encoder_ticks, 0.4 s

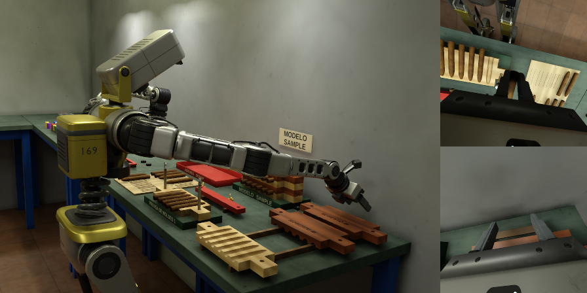R joints 77 34 -88 38 -99 30 8, 744 -369 938, 76 0 -65, 0 -100 0, 70. L joints 120 58 -102 140 -59 89 -100, 233 185 1055, -19 1 -98, 0 100 1, 17. Torso joints 433. Base. Camera -403 -1316 1400, 52 83 -19, 85 -53 3
2929,2431,1049,2478,925,2384,2138,70,3412,2704,884,3643,1374,3063,908,17,433,0,0,2048

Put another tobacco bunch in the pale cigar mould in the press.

2928,2431,1049,2478,925,2383,2138,70,3312,2483,825,3661,1236,2880,1102,15,434,0,0,2048
